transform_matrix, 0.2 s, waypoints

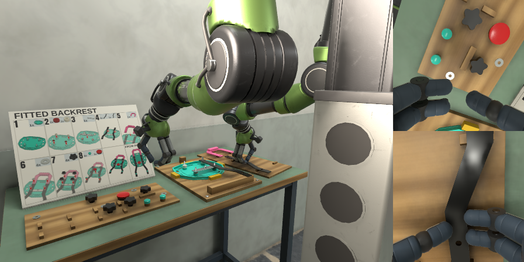R 438 -249 18, 0 -5 -100, -12 99 -5, 12, tips 0 -15 130, 12 14 131, -12 14 131. L 379 199 114, 6 2 -100, 93 35 6, 14, tips 0 16 130, 12 -15 130, -12 -15 130. Base. Camera -286 511 355, 81 -56 -19, -57 -82 0
right matrix: -0.993 -0.121 0.003 0.438 -0.121 0.991 -0.052 -0.249 0.003 -0.052 -0.999 0.018; gripper: 0.012; thumb: 0.000 -0.015 0.130; index: 0.012 0.014 0.131; middle: -0.012 0.014 0.131
left matrix: -0.350 0.935 0.058 0.379 0.937 0.350 0.022 0.199 0.000 0.061 -0.998 0.114; gripper: 0.014; thumb: 0.000 0.016 0.130; index: 0.012 -0.015 0.130; middle: -0.012 -0.015 0.130
base: 0.000 0.000 0.000

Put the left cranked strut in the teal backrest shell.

right matrix: -0.993 -0.122 0.003 0.438 -0.122 0.991 -0.052 -0.248 0.003 -0.052 -0.999 0.019; gripper: 0.000; thumb: 0.000 -0.007 0.126; index: 0.012 0.008 0.128; middle: -0.012 0.008 0.128
left matrix: -0.350 0.935 0.058 0.379 0.937 0.350 0.022 0.199 0.000 0.062 -0.998 0.114; thumb: 0.000 0.016 0.129
